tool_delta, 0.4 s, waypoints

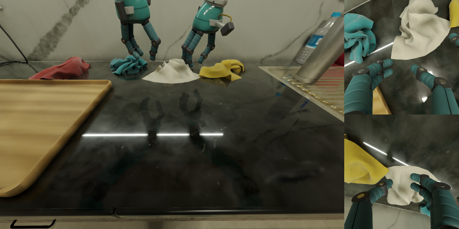R 82 129 428, -16 97 18, -84 -4 -55, 37, tips 0 -28 145, 12 26 146, -12 27 147. L -88 104 408, 8 97 23, 89 3 -46, 38, tips 0 28 145, 12 -27 146, -12 -27 146. Base. Head 0 42. Camera 1051, 0 67 74, 100 0 0

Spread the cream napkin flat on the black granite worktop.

R498496535499500499501t500500500i500500500m500500500 L509502550500501501501t500500500i500500501m500500501 B500500500
